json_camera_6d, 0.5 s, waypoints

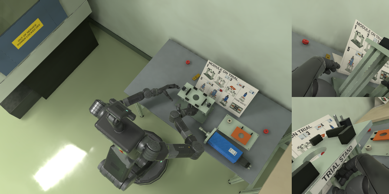R 379 42 2005, 39 -61 69, 92 27 -28, 8, tips 15 33 124, 24 56 126, 6 56 125, -10 43 56, -22 41 51. L 232 -26 2083, 87 50 6, -48 86 -16, 96, tips 15 12 123, 21 -106 124, 4 -106 125, -13 -107 122, -28 -104 102. Base. Camera 2026, -10 -37 -92
{"right": {"position": [0.379, 0.042, 2.005], "rotation": [0.010, -0.743, -0.670, 0.920, 0.269, -0.284], "gripper": 0.008, "thumb": [0.015, 0.033, 0.124], "index": [0.024, 0.056, 0.126], "middle": [0.006, 0.056, 0.125], "ring": [-0.010, 0.043, 0.056], "little": [-0.022, 0.041, 0.051]}, "left": {"position": [0.232, -0.026, 2.083], "rotation": [0.129, -0.115, -0.985, -0.482, 0.861, -0.164], "gripper": 0.096, "thumb": [0.015, 0.012, 0.123], "index": [0.021, -0.106, 0.124], "middle": [0.004, -0.106, 0.125], "ring": [-0.013, -0.107, 0.122], "little": [-0.028, -0.104, 0.102]}, "base": [0.000, 0.000, 0.000]}

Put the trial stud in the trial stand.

{"right": {"position": [0.380, 0.045, 2.010], "rotation": [0.011, -0.741, -0.671, 0.920, 0.270, -0.284], "gripper": 0.000, "thumb": [0.018, 0.046, 0.120], "index": [0.023, 0.049, 0.122], "middle": [0.006, 0.049, 0.122], "ring": [-0.010, 0.043, 0.056], "little": [-0.021, 0.041, 0.052]}, "left": {"position": [0.232, -0.025, 2.083], "rotation": [0.129, -0.115, -0.985, -0.481, 0.861, -0.164], "gripper": 0.096, "thumb": [0.015, 0.012, 0.123], "index": [0.021, -0.106, 0.124], "middle": [0.004, -0.106, 0.125], "ring": [-0.013, -0.107, 0.122], "little": [-0.028, -0.104, 0.102]}, "base": [0.000, 0.000, 0.000]}
